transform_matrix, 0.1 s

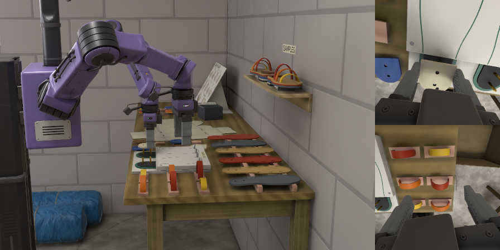R 435 -257 172, 0 0 -100, 0 -100 0, 94. L 392 113 63, 0 0 -100, -16 -99 0, 61. Base. Camera 120 -1629 520, 23 95 -21, 97 -24 0
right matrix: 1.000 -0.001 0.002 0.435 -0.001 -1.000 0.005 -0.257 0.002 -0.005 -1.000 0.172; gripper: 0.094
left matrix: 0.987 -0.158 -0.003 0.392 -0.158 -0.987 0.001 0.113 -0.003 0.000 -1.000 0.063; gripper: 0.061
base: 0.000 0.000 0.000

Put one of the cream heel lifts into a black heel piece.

right matrix: 1.000 -0.001 0.001 0.435 -0.001 -1.000 0.005 -0.257 0.001 -0.005 -1.000 0.172
left matrix: 0.987 -0.158 -0.003 0.391 -0.158 -0.987 0.001 0.113 -0.003 -0.001 -1.000 0.052; gripper: 0.049
